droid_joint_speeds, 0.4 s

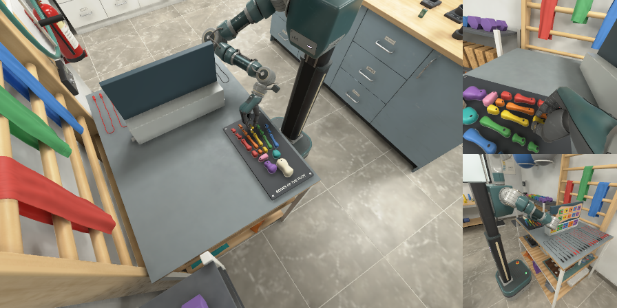R joints 51 33 -96 129 -2 -84 123, 402 57 854, 18 44 -88, 97 -25 8, 3, tips 15 33 124, 16 58 126, 7 44 68, -10 41 60, -22 40 54. Torso joints 712. Base. Camera 852 473 1692, -30 -38 -88, -76 65 -2

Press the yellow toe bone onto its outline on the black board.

[-0.06, -0.05, -0.02, -0.08, -0.05, -0.03, 0.01, 1.00, 0.000, 0.000, 0.000, 0.000, 0.000, 0.000, 0.000, 0.000, 0.000, 0.000, 0.000, 0.000, 0.000, 0.000, 0.000, 0.000, 0.000, 0.000, 0.000]
